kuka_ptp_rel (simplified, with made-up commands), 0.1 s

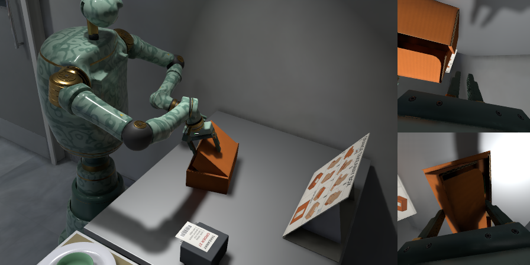R joints 83 26 -91 100 84 -88 15, 516 -59 124, 37 12 -92, -93 3 -36, 91. L joints 62 42 -102 130 11 -109 134, 463 142 143, 96 -2 -29, 2 100 0, 16. Torso joints 385. Base. Camera 675 -1262 980, -13 83 -54, 98 20 6

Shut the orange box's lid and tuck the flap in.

R: PTP_REL {A1 -0.06, A2 -0.11, A3 0.00, A4 -0.33, A5 0.47, A6 -0.04, A7 0.00}
R: GRIP(90.2)
